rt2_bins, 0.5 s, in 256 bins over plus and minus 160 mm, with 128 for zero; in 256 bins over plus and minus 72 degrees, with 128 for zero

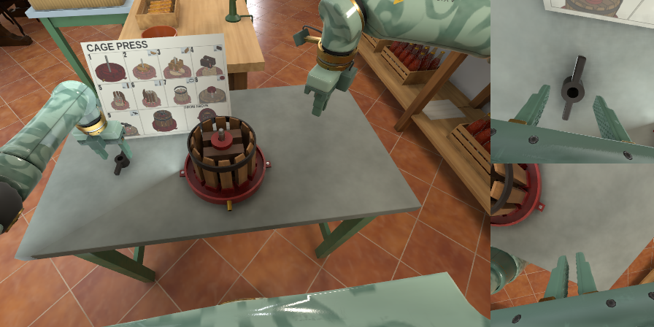R 503 -237 242, 6 -8 -100, 70 -71 10, 13. L 589 326 50, 1 0 -100, -8 -100 0, 64. Base. Camera 122 -10 593, 57 -8 -82, -13 -99 0

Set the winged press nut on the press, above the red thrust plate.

0 128 128 128 128 128 128 225 129 127 105 127 128 128 116 128 128 128
